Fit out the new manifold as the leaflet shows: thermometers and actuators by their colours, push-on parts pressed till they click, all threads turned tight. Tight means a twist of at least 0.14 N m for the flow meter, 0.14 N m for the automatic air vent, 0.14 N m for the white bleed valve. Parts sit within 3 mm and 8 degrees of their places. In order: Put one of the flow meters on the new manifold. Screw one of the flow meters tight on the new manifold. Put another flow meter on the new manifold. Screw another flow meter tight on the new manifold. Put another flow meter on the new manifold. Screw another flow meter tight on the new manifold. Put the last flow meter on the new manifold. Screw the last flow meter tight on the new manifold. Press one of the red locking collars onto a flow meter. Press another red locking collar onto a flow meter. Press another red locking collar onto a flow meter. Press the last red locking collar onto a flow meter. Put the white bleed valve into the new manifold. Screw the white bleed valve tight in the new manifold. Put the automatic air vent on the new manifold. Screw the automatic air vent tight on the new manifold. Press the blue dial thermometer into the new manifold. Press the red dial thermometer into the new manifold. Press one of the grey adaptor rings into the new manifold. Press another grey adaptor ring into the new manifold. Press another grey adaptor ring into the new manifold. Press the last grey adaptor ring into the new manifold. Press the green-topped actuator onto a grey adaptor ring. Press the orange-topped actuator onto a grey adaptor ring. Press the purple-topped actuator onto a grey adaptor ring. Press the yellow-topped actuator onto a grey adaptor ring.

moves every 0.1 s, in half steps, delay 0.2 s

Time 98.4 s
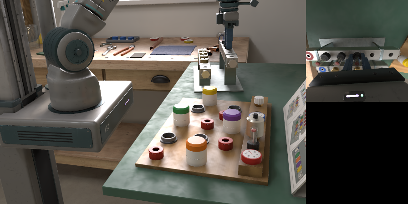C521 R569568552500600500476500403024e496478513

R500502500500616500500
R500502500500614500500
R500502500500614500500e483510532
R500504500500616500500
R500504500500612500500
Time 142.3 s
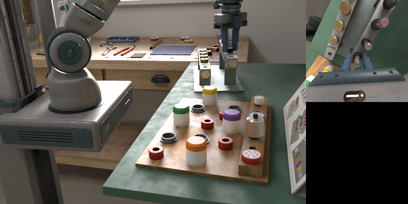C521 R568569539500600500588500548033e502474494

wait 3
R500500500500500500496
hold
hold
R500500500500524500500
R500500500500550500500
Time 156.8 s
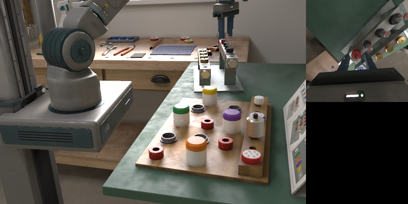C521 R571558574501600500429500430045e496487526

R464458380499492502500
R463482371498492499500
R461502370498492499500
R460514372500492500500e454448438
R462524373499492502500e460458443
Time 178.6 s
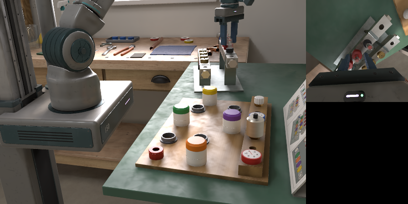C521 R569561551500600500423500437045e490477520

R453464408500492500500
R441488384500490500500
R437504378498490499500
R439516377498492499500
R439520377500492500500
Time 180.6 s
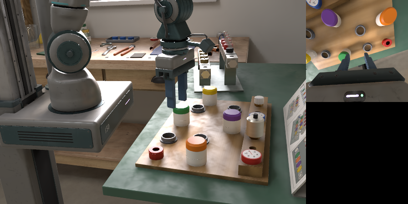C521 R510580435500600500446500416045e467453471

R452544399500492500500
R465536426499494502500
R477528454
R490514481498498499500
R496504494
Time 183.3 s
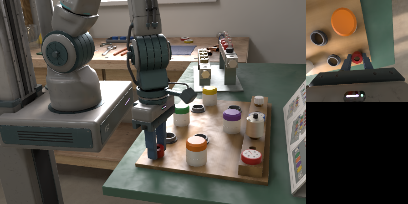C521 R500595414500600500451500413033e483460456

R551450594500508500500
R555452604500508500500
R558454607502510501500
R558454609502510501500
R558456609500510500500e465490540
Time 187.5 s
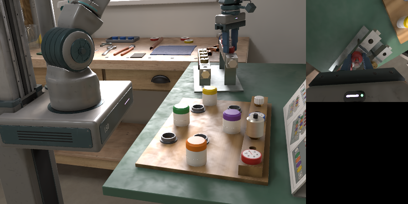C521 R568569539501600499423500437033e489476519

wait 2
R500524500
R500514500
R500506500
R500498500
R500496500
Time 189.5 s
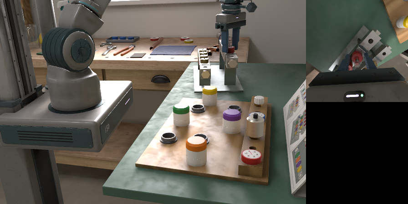C521 R568568539500600500423500436045e489476518

R501432487500494500500e482480486
R503446454501478498500
R504476415500462500492
R507506386500452500500
R508526378500448500500
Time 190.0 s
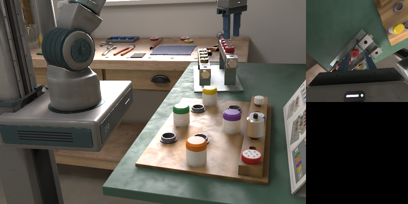C521 R568555530500600500433500426037e486470512

R506538377498444499500
R508542376498444499500
R508546378500446500500
R507552380500446500500
R507556380500446500500
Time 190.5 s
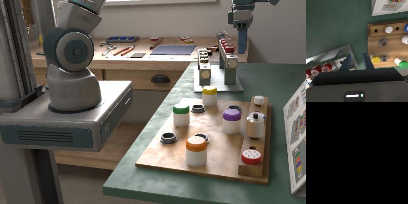C521 R570564499500600500475500403037e491467497

R508556383498448499500e536516452
R507556391498452499500e537518455
R505554407500456500500e537520457
R503544432500470500500
R501534460500482500500
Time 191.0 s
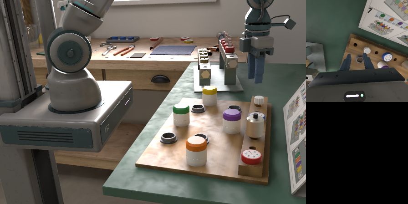C521 R572579470500600500519500402037e501470484

R501516486
hold
hold
hold
R500500500
hold
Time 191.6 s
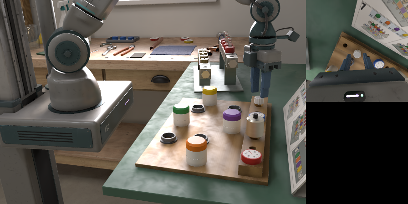C521 R572583465500600500527500404037e503472482

hold
R501512498
R501526498
R501534498
R500528500
R500516500
R500506500
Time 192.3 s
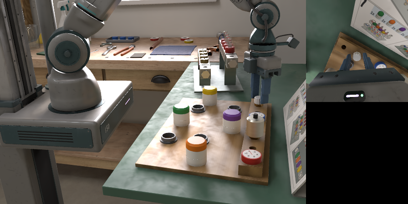C521 R572589464500600500527500404037e506475481

hold
hold
R500498500500500500463
hold
hold
hold
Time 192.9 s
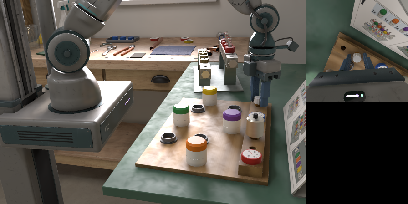C521 R572590464500600500527500404025e506475481

R500498500
R500488500
R499474502500498500500
R493466512500488500500
R484464528500476500500
R474462554500456500500
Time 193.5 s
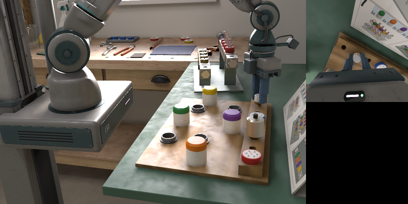C521 R572586465500600500528500404024e504473481

R465462577500438500500
R459466587500428500500
R458468589500424500500
R457472591500424500500
R457472591500424500500
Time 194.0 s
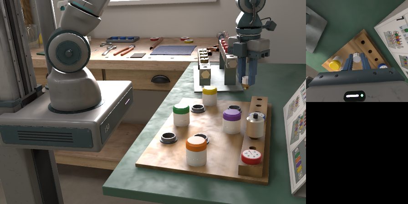C521 R564577482500600500570500428024e493465484

R457476593500424500500
R457478591500424500500
R457482593499424502500
R457484593499424502500e477492521
R457492591500424500500
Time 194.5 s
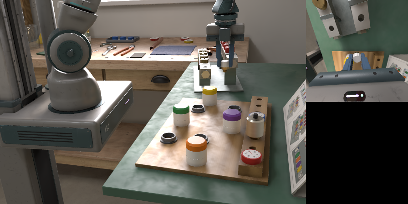C521 R553571505501600500599499490024e484460486

R462500584500430500500
R473510558500450500500
R485516533502472501500
R493512512502488501500
R499504504
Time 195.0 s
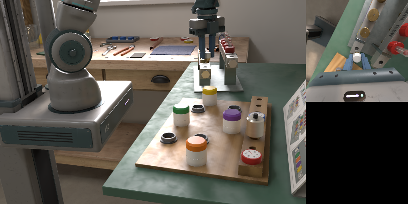C521 R544571525500600499589500545024e482460491

hold
hold
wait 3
R500510500
R500518500
R500522500
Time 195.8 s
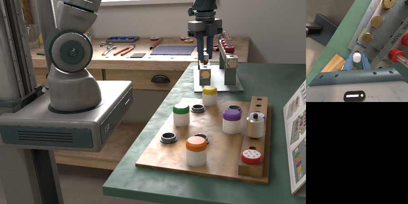C521 R544572526500600500588500548024e483460491

R500518500
R500512500
hold
hold
R500506500500524500500
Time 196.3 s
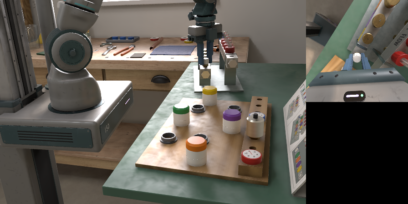C521 R544576526500600500588500548024e485462492

R500506500500550500500
R500506500500580500500
R500506500500602500500
R500506500500614500500
R500506500500616500500
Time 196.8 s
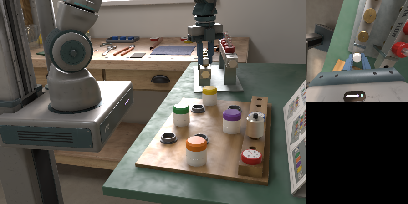C521 R544576526500600500600500509024e483461494

R500508500500618500500e487504532
R500508500500618500500
R500508500500618500500
R500508500500616500500
R500508500500616500500
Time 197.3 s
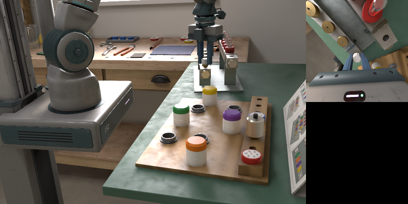C521 R544576526500600500559500419024e480462501

R500508500500618500500
R500508500500618500500
R500508500500616500500e488510536
R500508500500616500500e487510538
R500508500500618500500e487512538
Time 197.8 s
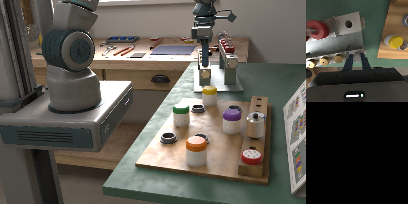C521 R544576526500600500460500408024e476463507

R500508500500618500500
R500508500500618500500
R500508500500618500500
R500508500500614500500
R500508500500594500500
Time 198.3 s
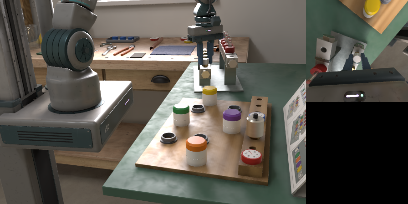C521 R544576526500600500401500487024e473466516

R500508500500568500510
R500508500500534500509
R500508500500504500500
R500502500500474500500
R498498499500450500500
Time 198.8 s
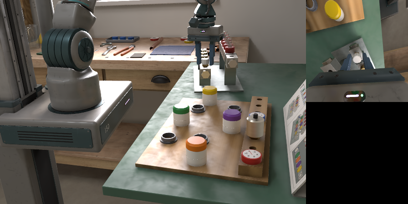C521 R544577526500600499411501546033e471468521

R500498500500422500500e508490480
R500498500500400500500
R500500500500390500500
R500498500500386500500
R501498498500386500500
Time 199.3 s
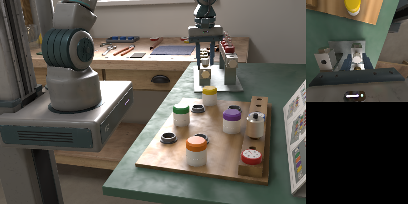C521 R544577526500600499401500485033e474465514

R500498500500386500500
R500500500500386500500
R500500500500386500500
R500500500500386500500e511496477
R500500500499386502500
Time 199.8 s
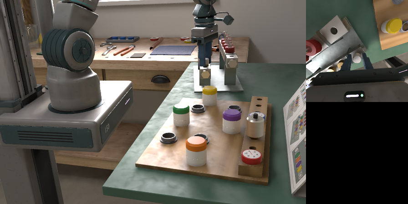C521 R544576526501600500462500408033e477463506

R500498500499386502500
R501498498500386500500
R501498498500386500500
R498500499500386500500
R500500500500386500500
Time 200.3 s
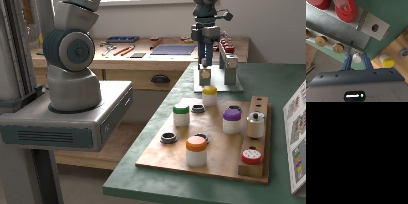C521 R544576526500600500559500419033e481462499

R500500500500386500500e509498482
R500498500500386500500
R500500500500390500500
R501500498500408500500
R501500498500432500500
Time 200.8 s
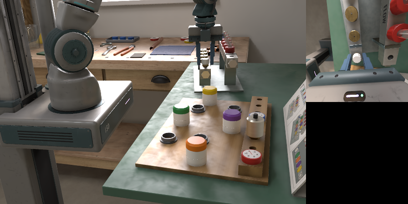C521 R544576527500600500600500508033e484462494

R500500500500464500500
R498500499500488500500
hold
R500500500500500500488
hold
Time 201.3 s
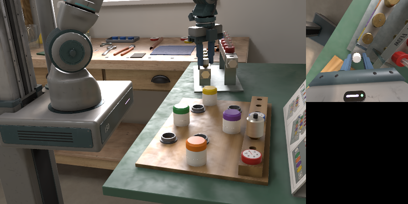C521 R544576526500600500588500548033e485462492

R500500500
hold
R500500500500500500496
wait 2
R500500500500524500500
R500500500500550500500
R500500500500580500500
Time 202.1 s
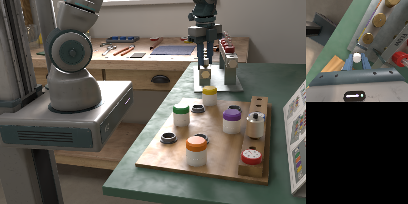C521 R544576526500600500590500543025e485462492

R500500500500602500500
R500500500500612500500
R500500500500614500500e484502528
R500500500500616500500
R500500500500616500500
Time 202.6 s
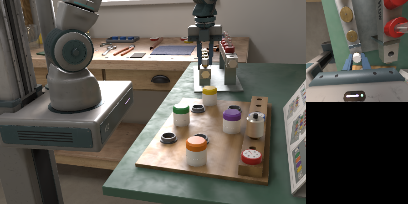C521 R544576526500600500591500458025e482462497

R500500500500616500500
R500500500500614500500
R500500500500614500500
R500500500500616500500e486504531
R500500500500616500500
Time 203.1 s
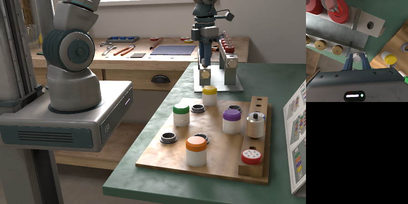C521 R544576526500600500510500401025e479462503

R500502500500616500500
R500502500500616500500
R500502500500614500500
R500502500500614500500
R500502500500616500500e483512536
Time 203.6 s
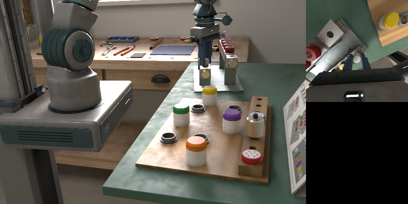C521 R544576526500600500420500440025e475464511

R500502500500616500500
R500502500500612500500
R500502500500592500500
R500502500500566500510
R500502500500532500508
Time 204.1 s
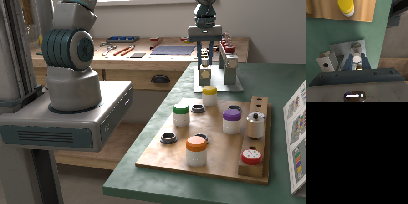C521 R544576526500600500406500533025e472467519

R500502500500502500500
R500500500500474500500
R498498499500450500500
R501498498500422500500
R501500498500400500500e511490472
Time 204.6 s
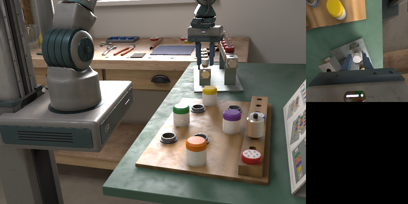C521 R544576527500600500405500530033e472467519

R501500498500388500500
R498500499500386500500
R500498500500386500500
R500498500500386500500
R500498500500386500500
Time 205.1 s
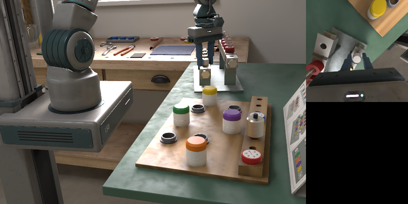C521 R544576526500600500421500439033e475464511

R500498500500386500500
R501500498500386500500
R500500500500386500500e511496478
R500500500500386500500
R500500500500386500500
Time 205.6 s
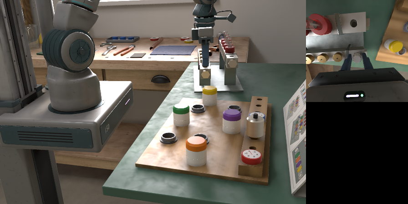C521 R544576526500600500512500401033e479462503

R501500498500386500500
R500498500500386500500
R498498499500386500500
R500500500500386500500
R500500500500386500500
